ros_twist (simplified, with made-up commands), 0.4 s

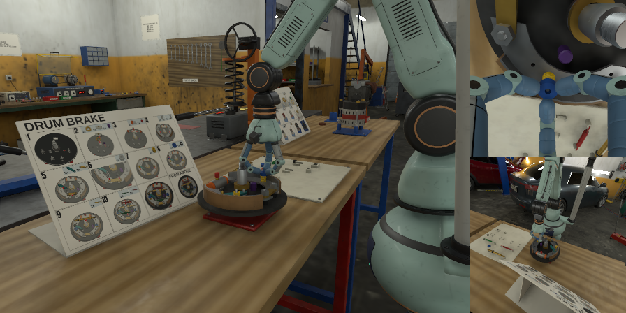R 357 17 88, 0 0 -100, 94 -34 0, 19, tips 0 -18 132, 15 9 132, -15 8 132. Base. Camera -9 787 355, 49 -83 -25, -86 -51 -1

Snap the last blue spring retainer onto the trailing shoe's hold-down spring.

twist: {linear: {x: 0.001, y: -0.002, z: 0.007}, angular: {x: 0.00, y: 0.00, z: 0.00}}
gripper: {position: 0.025}
thumb: {thumb_x: 0.000, thumb_y: 0.000, thumb_z: 0.000}
index: {index_x: 0.000, index_y: 0.000, index_z: 0.000}
middle: {middle_x: 0.000, middle_y: 0.000, middle_z: 0.000}
cmd_vel: {linear: {x: 0.000, y: 0.000}, angular: {z: 0.000}}
